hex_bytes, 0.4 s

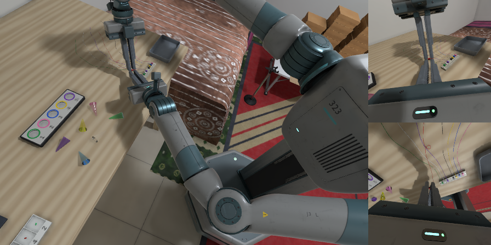R -89 593 602, 17 94 -30, 87 0 49, 7. L -75 609 578, -45 34 82, 88 0 48, 8. Camera 651, 18 84 52, 98 -21 0

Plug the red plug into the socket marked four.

8077F47FB800800800E337F58057FD800800800F6D
